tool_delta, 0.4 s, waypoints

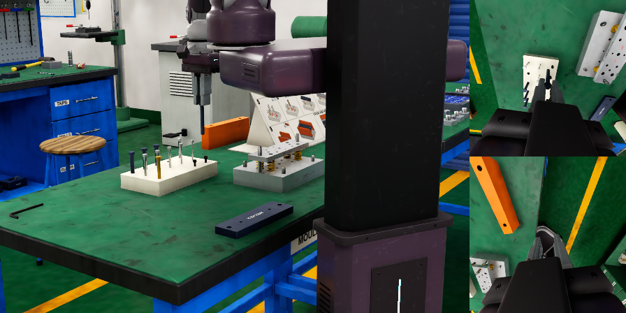R 491 308 1796, -1 100 0, 96 1 -27, 26. L -91 288 1738, -2 100 0, 78 1 -63, 14. Base. Camera 487, 0 25 97, 100 2 0

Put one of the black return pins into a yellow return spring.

R500500500500500500500 L605629490499501511487 B500500500
